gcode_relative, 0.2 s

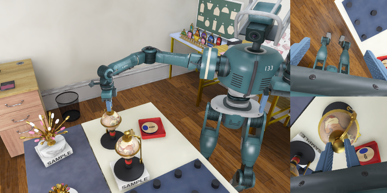R 325 -682 1022, 0 0 -100, -97 -26 0, 23. L 478 44 1256, 0 0 -100, 0 -100 0, 110. Base. Camera 1189 -229 1723, -80 -24 -55, -28 96 -1

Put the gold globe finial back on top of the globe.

T1 G91 G1 X0.3 Y-0.2 Z-0.1 A0.0 B0.0 C-23.7 S17.5
